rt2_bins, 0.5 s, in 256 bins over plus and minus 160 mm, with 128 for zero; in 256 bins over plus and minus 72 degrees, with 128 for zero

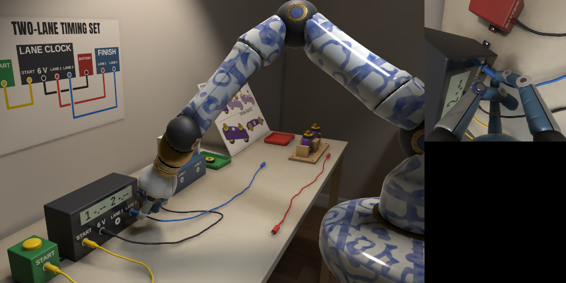R 638 113 45, 51 -4 -86, -86 7 -51, 14, tips 0 28 102, 8 3 145, -8 4 145. Base. Camera 130 744 475, 43 -85 -30, -89 -45 1

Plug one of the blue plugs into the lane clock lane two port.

0 127 128 128 128 128 128 232 128 127 126 140 133 132 116 134 132 128 128 128
